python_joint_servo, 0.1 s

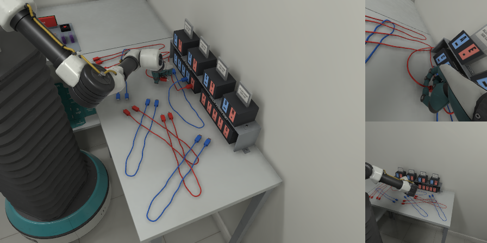R joints -22 55 101 44 -36 12, 372 -476 18, 3 0 -100, 100 3 3, 0, tips 18 37 106, 22 52 108, 7 45 63, -10 41 57, -22 41 51. Torso joints 452. Base. Camera -501 -871 825, 64 20 -75, 36 -93 6
arm.servo_j([-0.392, 0.955, 1.755, 0.763, -0.623, 0.207])
arm.gripper.move(0.000)
arm.move_thumb(0.018, 0.037, 0.106)
arm.move_index(0.022, 0.052, 0.108)
arm.move_middle(0.007, 0.045, 0.063)
arm.move_ring(-0.010, 0.041, 0.057)
arm.move_little(-0.022, 0.041, 0.051)
torso.move(0.452)
base.move(0.000, 0.000, 0.000)

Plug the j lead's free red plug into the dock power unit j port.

arm.servo_j([-0.309, 1.015, 1.662, 1.201, -0.650, -0.320])
arm.move_thumb(0.019, 0.047, 0.101)
arm.move_index(0.021, 0.042, 0.102)
arm.move_ring(-0.011, 0.042, 0.056)
arm.move_little(-0.021, 0.042, 0.052)
